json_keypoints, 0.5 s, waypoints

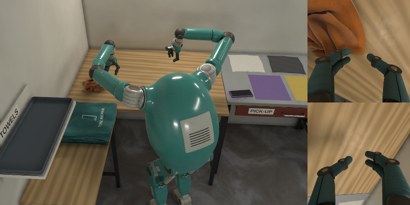R 507 -247 972, 33 0 -94, 94 0 33, 30, tips 0 -24 145, 12 23 147, -12 23 147. L 640 164 869, 1 0 -100, 21 -98 0, 39, tips 0 28 146, 12 -27 146, -12 -28 147. Base. Camera -1094 699 2074, 69 -35 -63, -44 -90 0
{"right": {"points": [466.8, -246.9, 1085.0, 483.2, -246.9, 963.5, 530.5, -246.8, 980.2], "thumb": [0.0, -24.1, 145.3], "index": [11.5, 23.0, 146.6], "middle": [-11.5, 23.3, 146.5]}, "left": {"points": [639.4, 164.1, 989.4, 646.5, 135.7, 869.4, 633.8, 193.2, 869.5], "thumb": [0.0, 28.4, 145.6], "index": [11.5, -27.3, 146.2], "middle": [-11.5, -28.0, 147.1]}, "base": [0.0, 0.0, 0.000]}

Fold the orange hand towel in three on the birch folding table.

{"right": {"points": [466.4, -248.0, 1084.4, 483.0, -247.2, 962.9, 530.6, -247.3, 979.9], "thumb": [0.0, -24.0, 145.3], "index": [11.5, 23.6, 146.3], "middle": [-11.5, 22.5, 146.8]}, "left": {"points": [643.1, 164.5, 975.0, 650.0, 135.7, 854.9, 639.6, 194.1, 855.0], "thumb": [0.0, 28.8, 146.0], "index": [11.5, -27.7, 146.3], "middle": [-11.5, -27.5, 146.4]}, "base": [-0.1, -0.1, 0.001]}
